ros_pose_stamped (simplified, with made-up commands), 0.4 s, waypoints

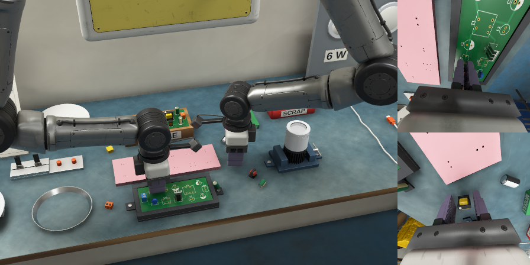R 81 -176 847, 0 0 -100, 97 -24 0, 38. L 10 39 857, 0 0 -100, -100 0 0, 6. Base. Camera -817 129 1703, 75 -17 -64, -23 -97 0
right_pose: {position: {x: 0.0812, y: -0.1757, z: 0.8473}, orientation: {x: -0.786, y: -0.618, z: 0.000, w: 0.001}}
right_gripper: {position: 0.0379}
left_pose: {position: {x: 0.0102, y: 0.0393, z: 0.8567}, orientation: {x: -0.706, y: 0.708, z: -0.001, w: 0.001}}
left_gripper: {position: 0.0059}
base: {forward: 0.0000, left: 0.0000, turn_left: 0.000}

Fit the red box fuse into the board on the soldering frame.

right_pose: {position: {x: 0.0811, y: -0.1759, z: 0.8476}, orientation: {x: -0.785, y: -0.620, z: 0.000, w: 0.001}}
right_gripper: {position: 0.0000}
left_pose: {position: {x: 0.0101, y: 0.0393, z: 0.8568}, orientation: {x: -0.706, y: 0.709, z: -0.003, w: 0.001}}
left_gripper: {position: 0.0209}
